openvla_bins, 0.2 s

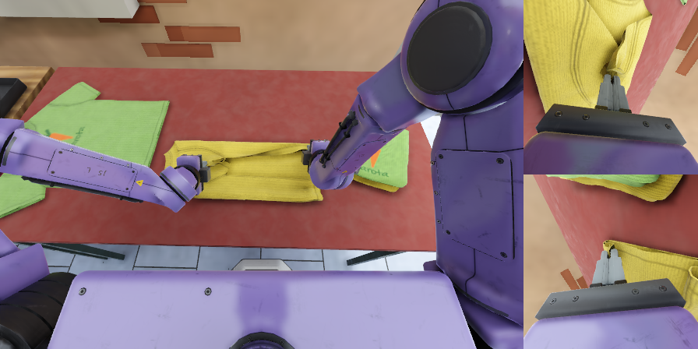R 158 -78 674, 1 -35 94, -2 94 35, 4. L -177 -26 631, 1 -27 96, 2 -96 -27, 4. Base. Head 0 62. Camera 589, 0 -47 -88

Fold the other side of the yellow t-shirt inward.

128 128 128 129 128 128 11 128 129 129 129 128 128 10 128 128 128 128 128
